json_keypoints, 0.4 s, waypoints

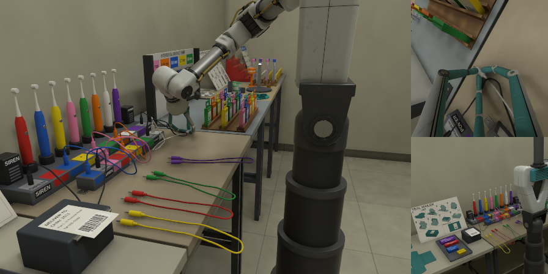R 475 -525 15, -1 -62 -79, 2 78 -62, 9, tips 0 -10 198, 11 5 199, -11 5 199. Base. Camera 45 644 391, 28 -91 -31, -96 -29 -1
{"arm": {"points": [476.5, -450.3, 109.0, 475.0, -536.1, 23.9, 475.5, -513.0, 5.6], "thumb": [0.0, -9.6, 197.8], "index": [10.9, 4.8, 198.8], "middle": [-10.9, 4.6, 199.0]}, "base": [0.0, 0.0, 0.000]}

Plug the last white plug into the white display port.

{"arm": {"points": [465.5, -448.4, 139.0, 464.0, -530.5, 50.9, 464.4, -514.8, 38.6], "thumb": [0.0, -7.9, 197.3], "index": [4.1, 2.5, 196.5], "middle": [-3.9, 2.3, 196.7]}, "base": [0.0, -0.5, 0.000]}
